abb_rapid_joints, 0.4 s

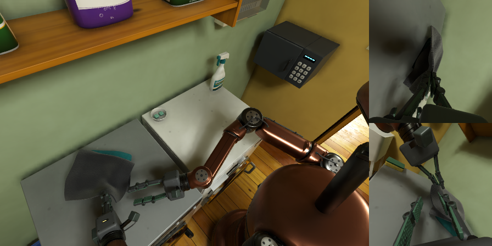R joints 118 11 -87 93 14 -42 43, 567 454 107, 46 85 -26, 63 -11 77, 50. L joints 101 131 -97 109 -34 21 -136, 636 543 120, 88 -18 -44, 43 -9 90, 3. Torso joints 156. Camera 330 475 842, 42 -43 -80, -65 -76 7
T_ROB_R: MoveAbsJ [118.0,11.2,-87.2,93.3,14.1,-41.9,43.5], vmax, fine, tool0;
T_ROB_R: g_MoveTo 50.0;
T_ROB_L: MoveAbsJ [100.6,130.8,-97.3,108.9,-33.9,20.6,-136.3], vmax, fine, tool0;
T_ROB_L: g_MoveTo 2.8;
Set_torso [156.0];

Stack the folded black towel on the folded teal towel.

T_ROB_R: MoveAbsJ [112.3,5.9,-86.0,88.4,3.0,-47.6,48.1], vmax, fine, tool0;
T_ROB_R: g_MoveTo 61.4;
T_ROB_L: MoveAbsJ [100.6,130.8,-97.3,108.8,-33.9,20.6,-136.3], vmax, fine, tool0;
T_ROB_L: g_MoveTo 0.0;
